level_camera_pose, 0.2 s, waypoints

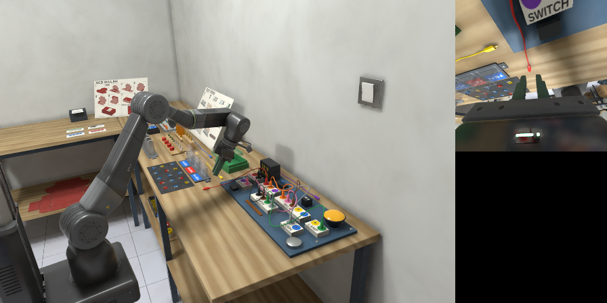R -86 599 1245, -47 88 -8, 17 0 -99, 20. Base. Camera 1483, -2 38 92, 100 6 0
R478650561453588492517500401020 B500500500

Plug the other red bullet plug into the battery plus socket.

R477655563444582491516500401020
